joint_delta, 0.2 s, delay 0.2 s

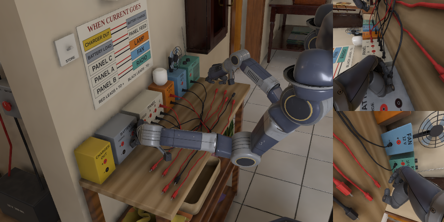R joints 12 19 12 96 -4 -67 -47, 528 -412 43, 10 -54 -84, 98 19 0, 8, tips 18 30 107, 18 64 107, 6 43 74, -10 40 66, -22 39 59. L joints -19 37 42 69 30 -71 -132, 665 146 37, 77 3 -64, -4 100 0, 9, tips 18 -30 106, 18 -64 108, 6 -44 74, -10 -40 66, -21 -39 62. Torso joints 553. Base. Camera 61 919 757, 43 -74 -52, -88 -46 -7

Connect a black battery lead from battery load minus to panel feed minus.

R500500500500500500500499t500500500i500500500m500500499r500500500l501500499 L500502498503494496509499t500500500i500500500m500500500r500501500l499500500 B500500500
